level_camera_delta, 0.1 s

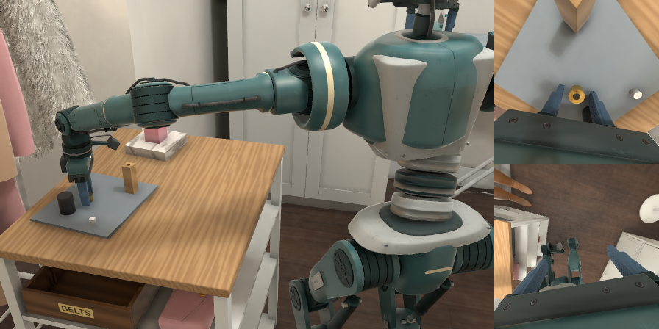R 498 348 1346, 0 100 0, 97 0 24, 110. L -410 676 1043, 0 100 0, 16 0 -99, 46. Base. Camera 700, 0 49 87, 100 0 0

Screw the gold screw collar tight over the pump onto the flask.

R500500500 L500500500500500500460 B500500500
